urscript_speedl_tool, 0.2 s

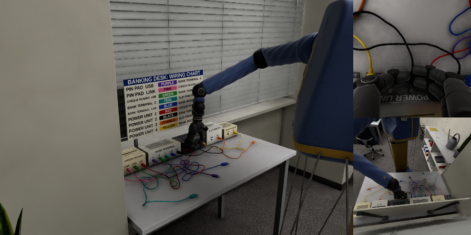R 103 691 1603, -8 99 -9, -75 -12 -64, 5, tips 0 -15 159, 15 10 159, -15 14 161. Camera 721, -1 29 96, 100 2 0

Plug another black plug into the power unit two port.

speedl(in_tool([-0.027, -0.004, -0.002, 0.02, -0.01, 0.03]), a=5)
rq_move(255)
set_thumb([0.000, 0.000, 0.000])
set_index([0.000, 0.000, 0.000])
set_middle([0.000, 0.000, 0.000])
